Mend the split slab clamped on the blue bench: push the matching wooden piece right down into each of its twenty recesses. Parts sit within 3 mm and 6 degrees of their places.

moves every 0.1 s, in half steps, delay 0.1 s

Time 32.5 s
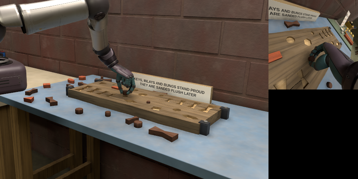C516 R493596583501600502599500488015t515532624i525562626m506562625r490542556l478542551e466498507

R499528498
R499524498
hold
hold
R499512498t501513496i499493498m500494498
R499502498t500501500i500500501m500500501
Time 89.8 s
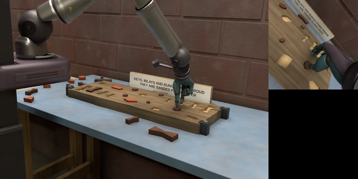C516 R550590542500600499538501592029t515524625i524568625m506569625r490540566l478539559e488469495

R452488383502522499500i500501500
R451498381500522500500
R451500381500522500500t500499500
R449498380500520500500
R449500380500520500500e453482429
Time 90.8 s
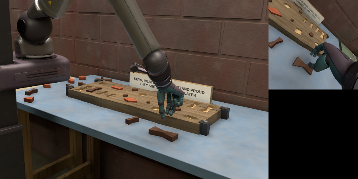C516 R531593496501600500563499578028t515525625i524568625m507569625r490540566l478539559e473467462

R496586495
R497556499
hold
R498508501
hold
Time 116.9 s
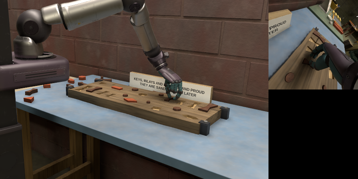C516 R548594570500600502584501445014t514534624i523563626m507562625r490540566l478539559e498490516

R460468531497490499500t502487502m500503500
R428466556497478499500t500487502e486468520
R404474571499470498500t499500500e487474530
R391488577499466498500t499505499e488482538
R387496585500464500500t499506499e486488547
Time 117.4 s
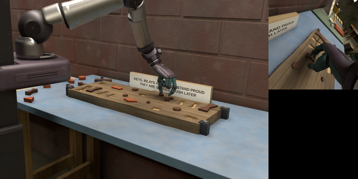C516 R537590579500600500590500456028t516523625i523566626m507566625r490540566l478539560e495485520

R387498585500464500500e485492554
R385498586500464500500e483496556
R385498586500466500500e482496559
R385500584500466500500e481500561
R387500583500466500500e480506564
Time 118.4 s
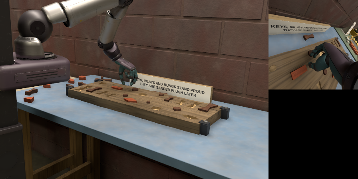C516 R491590615500600500600500505023t515527625i523566626m507566625r490540566l478539560e486485546

R387498583500466500500e464520569
R387498585501464502500e462522568
R387500585502464499500e459522567
R387498583502464499500
R387498583502464499500
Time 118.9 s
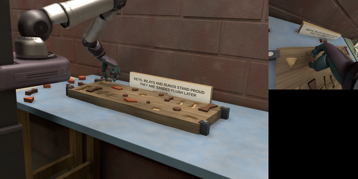C516 R468590633500600500596500530023t515527625i523566626m507566625r490540566l478539560e478489560

R387498583500466500500
R389498582500466500500
R389500582501466502500
R391500582503464501500e445532555
R399500575503468501500
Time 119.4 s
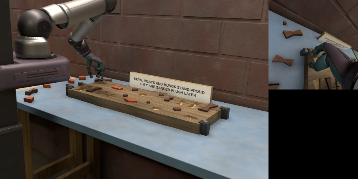C516 R444590650500600499585500552023t515527625i523566626m507566625r490540566l478539560e466493574

R415504561502474499500
R442506541500482500500
R469506521
hold
hold
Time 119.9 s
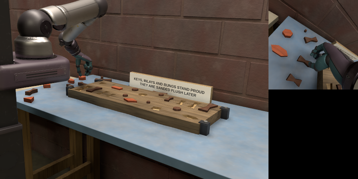C516 R431592661500600499576500564023t515527625i523566626m507566625r490540566l478539560e459498579

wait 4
R501496496
R500496494
hold
R501498496
hold
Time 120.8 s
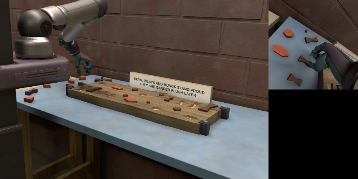C516 R431591661500600500576500565023t515527625i523566626m507566625r490540566l478539560e459497579

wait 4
R497528499
R496558499502502499500
R496580499
R497578499
R499554498
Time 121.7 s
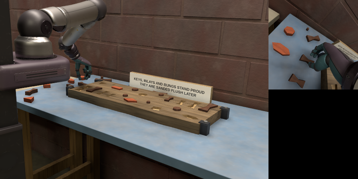C516 R430601661500600500577500564023t515527625i523566626m507566625r490540566l478539560e457504582

R499528498
hold
hold
hold
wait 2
Rt500505500i500494500m500495500
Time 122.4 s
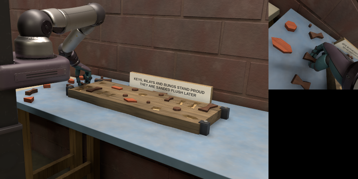C516 R430606661500600500577500564023t515527625i523566626m507566625r490540566l478539560e456506583

hold
Rt500505500i500493500m500494500
Rt500505500i500493500m500494500
Rt500505500i500493500m500494500
Rt500502499i500497499m500499499
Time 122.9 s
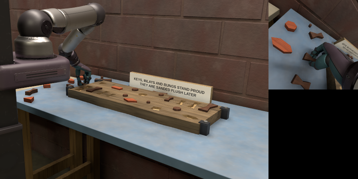C516 R430606661500600500577499564011t515532625i524557627m507558626r490540566l478539560e456506583

Rt501514495i499493497m499495497r500500499l501501499
Rt503526489i497489494m499490494r500500497l501500497
Rt504532486i497485493m499486493l501500497
Rt504530487i497484493r500500497l501500497
R501482497i497483493m499486493r500500497l501501497
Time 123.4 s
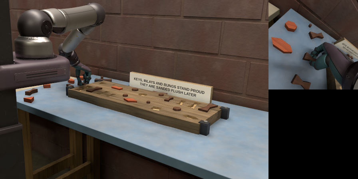C516 R430606661500600500577500564008t515535624i524557626m507558625r490540563l479539557e456506583

R503456497e511478490
R511424490r500500497l500500498e523458480
R526400476l500500498
R545400464500506500500r500501497l500500498
R563418449500516500500
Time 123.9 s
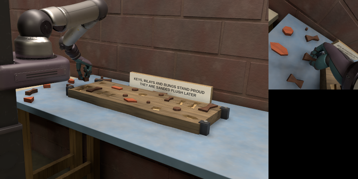C516 R433592659500600501577499563008t515535624i524556625m508558625r490540559l479540553e461497578

R580448437498526501500l500501499
R593472426498532501500r499501499l500501499
R606488420500532500500e558474440
R610496414500532500500
R614498413500532500500t506530487i496485494m497485493r500501499l500501499
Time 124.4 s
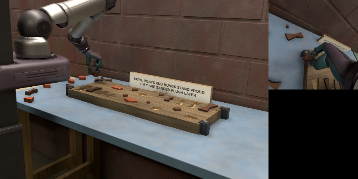C516 R452585645500600501588500547007t514534624i524556625m508558625r490542557l479541552e472488566

R613498411498532501500
R612498413500530500500
R612498413500530500500e548482429
R612498413500530500500t505523491i499487495m498490495r500501499e545486428
R614498413500530500500t504522491i499488495m498491495e542488426
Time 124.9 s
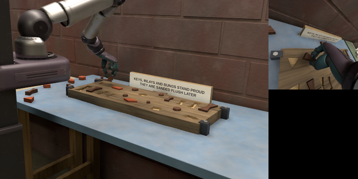C516 R476585627500600501597500526008t515534624i522557626m507557625r490543556l478542551e482484551

R613500411500530500500e536486426
R612500413500530500500e532488428
R612500413498530501500e529490429
R612498413498530501500e525492432
R614498413500532500500e522492433
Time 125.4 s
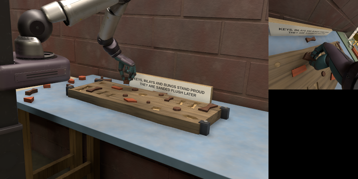C516 R499586610499600500600500505008t515534624i523557626m506557625r490543555l478542551e489481536

R611498411499532498500e520494434
R612498413499530498500
R612498413500530500500
R612500413500530500500
R612500413500530500500
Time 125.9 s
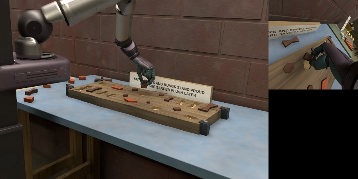C516 R522586592500600500599500483008t515534624i523557626m506557625r490543555l478542551e493480523

R612498413500530500500e515512451
R612498413500530500500e515516452
R612498413499530498500e514518455
R610500414499530498500e514522466
R602500421499528498500e513524470
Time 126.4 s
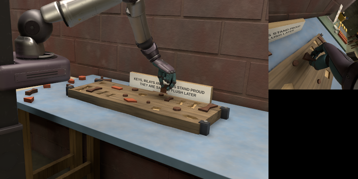C516 R546586574500600500593500462008t515534624i523557626m506557625r490543555l478542551e495483514

R589500432500526500500t503522491m500492496
R565498448500518500500
R536498471
R513498487
hold
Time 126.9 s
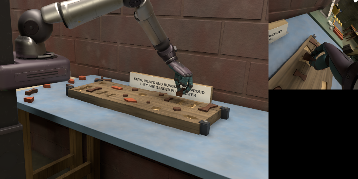C516 R558586565499600500588501452008t515534624i523557626m506558625r490543555l478542551e497486510

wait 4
R496498501
hold
R496498501
hold
hold
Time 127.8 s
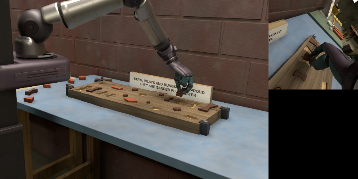C516 R558586565500600500588500452008t515534624i523557626m506558625r490543555l478542551e497486510

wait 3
R497516499494500496500
R498534501489500491500
R498548501489500491500
R498548501491500492500
R497540499
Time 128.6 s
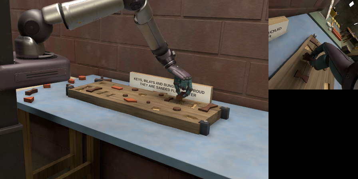C516 R558592565504600494587494452008t515534624i523557626m506558625r490543555l478542551e498490515

R497532499
R497528499
R497528499
R497524499t504523492i498487495m499490496
Rt504526490i498486494m499489495
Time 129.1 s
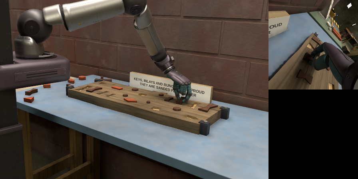C516 R558596565505600494587493452008t514534624i523557626m506558625r490543555l478542551e499493517

Rt504528488i498484493m499487493
Rt504530487m499486493
hold
R497524499
R497518499t502516495i498492497m500493497
R497506499t501500500i499500500m501500500
R498500501t500498500i500502500m500502500
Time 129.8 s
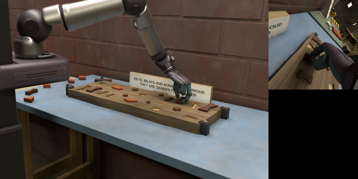C516 R558596565504600494587493451009t514534624i524558626m505558625r490543555l478542551e499493516

R498498501t500496500i501504500m500504500
R496488499t500495500
R496470499i500502500
R499462496m500501500
R506464494503500501500t500501500
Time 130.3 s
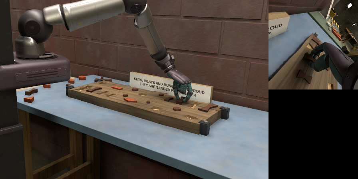C516 R558593565505600494587493452018t514529624i524562626m505562625r490543555l478542551e498490516

R514480487506500504500i500502500m500501500r500499502l500499501
R524492483508500506500t501501501m501501500r500498506l501498505
R522504484508500506500m501501500r500498504l500499504
R513516489508500506500r500499507l501498504
R504524494508500504500r500499505l501498503
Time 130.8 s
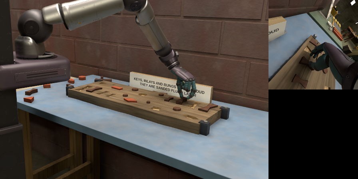C516 R562592563501600498587498452019t515530624i524564626m506564625r490541561l478540555e498490512

R499530496r500499505l501499503
R495536498r500500502
R495540498l500500501
R495538498t501500500l500500501
Rt502500500
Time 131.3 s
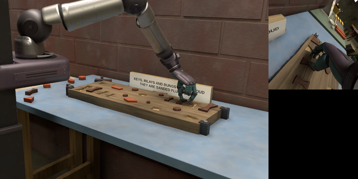C516 R562594563500600502588500452019t513530624i524564626m506564625r490540566l479538558e499492511

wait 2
Rt503499501
Rt503499502
R497528497t503498502m500501500l500500501e504518505
R492492501e498496501
R484452510t503498502
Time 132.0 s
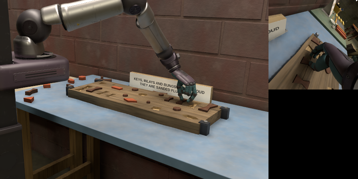C516 R562594563500600502588501452018t514530624i524564626m506564625r490540566l479539559e499492510

R460434524497494499500t503497502
R433428540497486497500t500499500
R404454552497478499500t499501499
R388476562499476498500t498501499
R382492568500474500500e486470526
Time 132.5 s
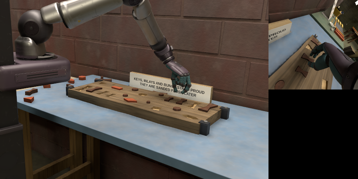C516 R551585569500600500591500459020t516529625i524564626m506565625r490540566l478539560e495482512

R378498569500474500500e489480531
R378500569500474500500
R376498570500474500500
R376498570500474500500
R376500570501474502500
